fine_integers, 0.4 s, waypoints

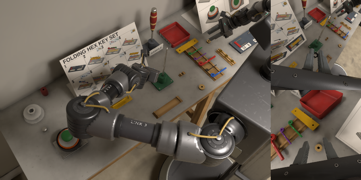R 434 -537 58, 53 46 -71, 65 -76 -1, 38. L 468 9 291, 19 -68 -71, -96 -27 0, 12. Camera 56 629 1359, 32 -40 -86, -78 -63 0
43376,-53660,5757,-25161,-9245,-10312,3816,46753,946,29121,20282,-15318,8320,1211

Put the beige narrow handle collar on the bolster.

43387,-53634,5772,-25164,-9257,-10312,3867,48036,-12503,32708,20301,-15315,8312,0
